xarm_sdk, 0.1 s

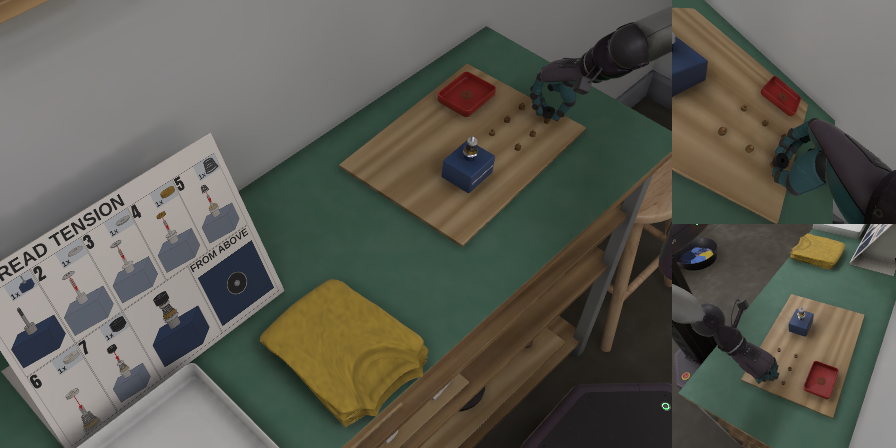R 525 -203 37, 0 0 -100, 100 3 0, 15, tips 15 32 124, 24 63 125, 6 62 125, -10 40 60, -21 40 54. Base. Camera -57 991 1186, 45 -46 -76, -72 -69 0
arm.set_servo_cartesian([524.6, -203.3, 37.0, -179.8, 0.1, 91.8])
arm.set_gripper_position(133)
arm.move_thumb(15.1, 32.2, 123.8)
arm.move_index(23.8, 62.7, 125.1)
arm.move_middle(6.3, 61.7, 124.6)
arm.move_ring(-9.6, 40.0, 59.6)
arm.move_little(-21.1, 39.8, 53.9)
base.move(0.0, 0.0, 0.0)

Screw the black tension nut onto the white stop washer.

arm.set_servo_cartesian([524.9, -202.0, 55.1, -179.8, 0.1, 95.8])
arm.set_gripper_position(1)
arm.move_thumb(17.0, 51.3, 117.1)
arm.move_index(22.1, 52.8, 121.9)
arm.move_middle(5.9, 53.0, 120.7)
arm.move_ring(-9.7, 40.1, 58.4)
arm.move_little(-21.2, 40.8, 52.0)
base.move(0.2, 0.1, 0.0)
